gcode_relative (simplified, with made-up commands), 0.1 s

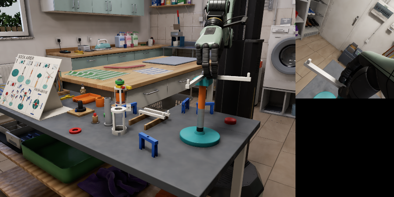R 685 280 253, 2 7 -100, 97 26 4, 6, tips 18 43 148, 30 68 149, 8 69 149, -14 52 67. Base. Camera 1409 693 402, -67 -68 -28, -71 70 0

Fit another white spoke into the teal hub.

G91 G1 X1.9 Y0.1 Z0.2 A0.0 B-0.1 C-3.9 S0.0
